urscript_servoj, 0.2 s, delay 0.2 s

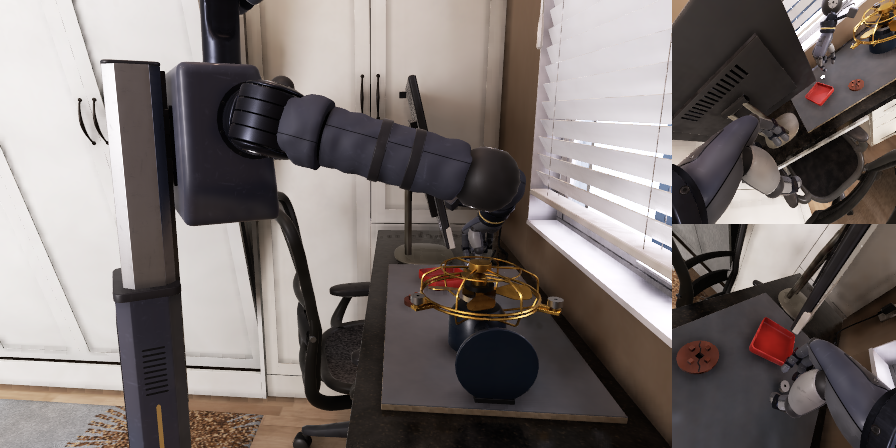R joints 73 35 -87 79 98 -48 -36, 615 -97 98, -1 0 -100, 33 94 0, 21, tips 15 22 125, 15 72 126, 6 43 74, -10 40 66, -22 39 59. L joints 82 98 -64 134 98 -65 8, 410 321 325, 0 0 -100, -87 49 0, 56, tips 15 -11 125, 24 -82 125, 6 -82 125, -10 -40 66, -22 -39 59. Torso joints 711. Base. Camera -117 -932 454, 41 89 -23, 91 -42 -2
servoj([1.2713, 0.6183, -1.5237, 1.3816, 1.7079, -0.8310, -0.6247]) # right
rq_move(199) # right
set_thumb([0.015, 0.022, 0.125]) # right
set_index([0.015, 0.072, 0.126]) # right
set_middle([0.006, 0.043, 0.074]) # right
set_ring([-0.010, 0.040, 0.066]) # right
set_little([-0.022, 0.039, 0.059]) # right
servoj([1.4340, 1.7111, -1.1194, 2.3349, 1.7047, -1.1272, 0.1460]) # left
rq_move(105) # left
set_thumb([0.015, -0.011, 0.125]) # left
set_index([0.024, -0.082, 0.125]) # left
set_middle([0.006, -0.082, 0.125]) # left
set_ring([-0.010, -0.040, 0.066]) # left
set_little([-0.022, -0.039, 0.059]) # left
set_torso([0.711])
set_base([0.000, 0.000, 0.0000])

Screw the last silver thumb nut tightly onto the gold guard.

servoj([1.2099, 0.4505, -1.4641, 1.0544, 1.7840, -0.8560, -0.8439]) # right
rq_move(200) # right
set_thumb([0.014, 0.022, 0.125]) # right
set_little([-0.021, 0.039, 0.058]) # right
servoj([1.4340, 1.7105, -1.1195, 2.3353, 1.7048, -1.1266, 0.1471]) # left
set_thumb([0.015, -0.010, 0.125]) # left
set_index([0.024, -0.082, 0.126]) # left
set_little([-0.021, -0.039, 0.059]) # left
set_base([0.000, 0.000, 0.0003])
